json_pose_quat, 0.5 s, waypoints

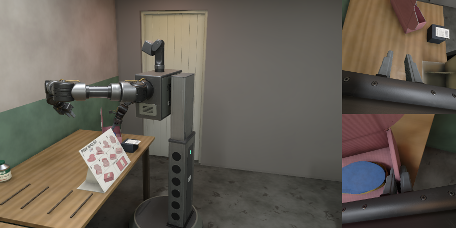R 639 -265 45, 41 31 -86, 60 -80 0, 8. L 570 260 325, 4 -67 -74, -100 -6 0, 26. Base. Camera -652 1495 816, 37 -89 -28, -92 -39 1
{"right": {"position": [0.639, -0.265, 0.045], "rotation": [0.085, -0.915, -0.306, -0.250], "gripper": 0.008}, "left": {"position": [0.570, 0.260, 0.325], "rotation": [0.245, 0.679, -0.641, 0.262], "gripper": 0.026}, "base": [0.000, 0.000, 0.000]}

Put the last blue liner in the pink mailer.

{"right": {"position": [0.615, -0.295, 0.044], "rotation": [0.115, -0.870, -0.415, -0.238], "gripper": 0.045}}
